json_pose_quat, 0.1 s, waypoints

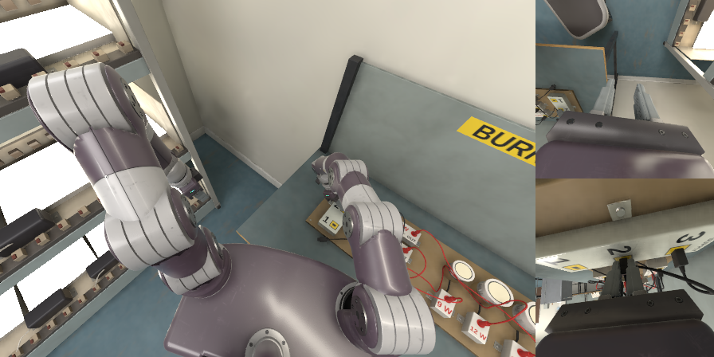R 466 -205 68, -32 -64 -70, 89 -45 1, 13. L 285 330 264, 17 -12 -98, 57 82 0, 36. Base. Camera 7 19 896, 52 14 -84, 25 -97 0
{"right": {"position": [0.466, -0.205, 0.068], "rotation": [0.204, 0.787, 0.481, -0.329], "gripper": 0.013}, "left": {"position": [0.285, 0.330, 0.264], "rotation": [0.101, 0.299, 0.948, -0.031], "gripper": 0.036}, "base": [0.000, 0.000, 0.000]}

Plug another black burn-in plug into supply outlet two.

{"right": {"position": [0.464, -0.206, 0.060], "rotation": [0.198, 0.786, 0.489, -0.323], "gripper": 0.000}, "left": {"position": [0.287, 0.330, 0.264], "rotation": [0.101, 0.302, 0.948, -0.026]}, "base": [0.000, 0.000, 0.001]}
